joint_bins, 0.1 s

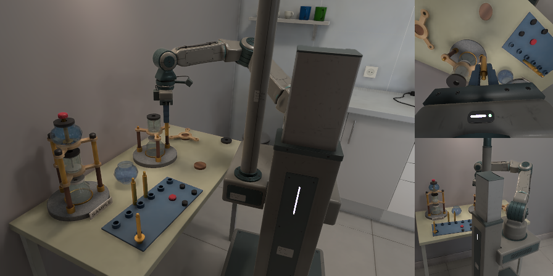R joints -39 64 90 101 -65 85 21, 65 503 216, 0 0 -100, -89 -45 0, 14. Torso joints 396. Base. Camera -848 70 622, 86 25 -44, 30 -95 4

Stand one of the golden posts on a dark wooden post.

131 130 128 119 126 132 117 0 129 128 128 128
